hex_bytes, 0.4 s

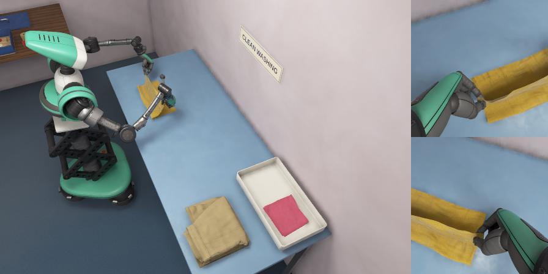R -236 1415 1432, -56 81 19, 80 47 38, 0, tips 16 41 123, 17 52 125, 6 45 63, -10 43 56, -22 42 51. L -383 1416 1730, -21 81 -55, -80 -47 -38, 0, tips 15 -39 124, 17 -52 124, 7 -45 63, -10 -43 56, -22 -42 51. Base. Camera 2320, 2 77 63, 100 -2 0

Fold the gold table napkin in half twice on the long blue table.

7EE8A581C8B17F384EFFF8008008008008008008008008008008008008008008007F775C81F75E80C7C3FFF800800800800800800800800800800800800800800800800800800
